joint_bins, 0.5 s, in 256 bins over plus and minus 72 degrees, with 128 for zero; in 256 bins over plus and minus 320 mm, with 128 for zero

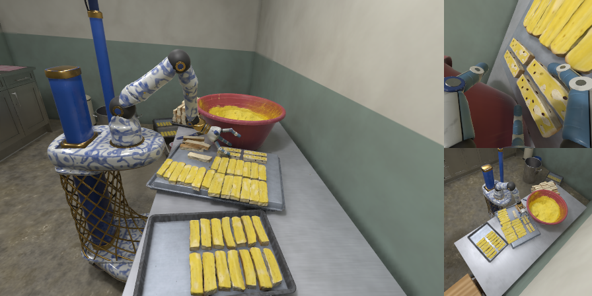R joints 3 44 25 131 32 -65 159, 589 78 943, 88 -14 -46, -46 7 -89, 110, tips 0 -63 147, 55 32 147, -55 31 147. Torso joints 583. Base. Camera 455 -985 1489, 7 88 -47, 100 -4 7

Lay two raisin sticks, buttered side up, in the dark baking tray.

127 136 126 126 125 123 130 199 128 128 128 128 128 128 128 128 128 128 128 128 128
